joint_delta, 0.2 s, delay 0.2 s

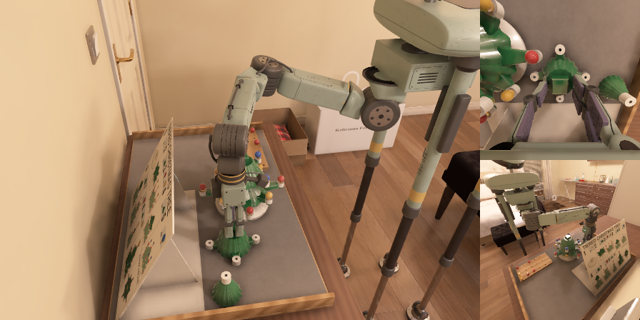R joints 17 106 -91 89 106 -89 72, 711 264 94, 0 0 -100, 1 100 0, 46. Torso joints 599. Base. Camera 798 901 756, -13 -80 -59, -99 16 0

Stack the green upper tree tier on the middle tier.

R501493496504493505502500 B500500500
